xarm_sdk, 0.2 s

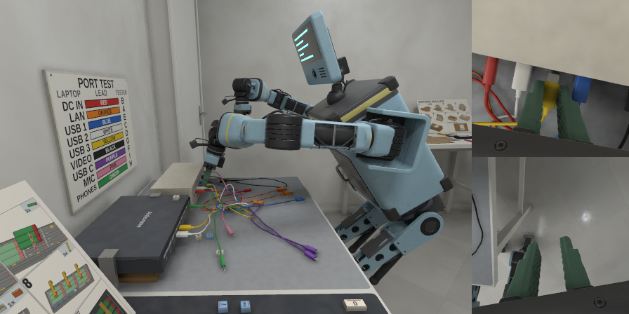R 511 -260 207, 3 2 -100, 35 -94 0, 23. L 656 97 58, 35 1 -94, 0 -100 -2, 16. Base. Camera 513 1049 398, 2 -97 -25, -100 -2 -3
right.set_servo_cartesian([511.4, -260.3, 207.0, -179.8, -2.0, 20.5])
right.set_gripper_position(178)
left.set_servo_cartesian([656.1, 97.5, 58.0, -179.0, -20.2, -0.4])
left.set_gripper_position(124)
base.move(0.0, 0.0, 0.0)

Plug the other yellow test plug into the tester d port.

right.set_servo_cartesian([511.2, -260.5, 207.3, -179.8, -2.0, 20.5])
left.set_servo_cartesian([661.1, 97.8, 57.0, -178.8, -20.2, 0.0])
left.set_gripper_position(0)
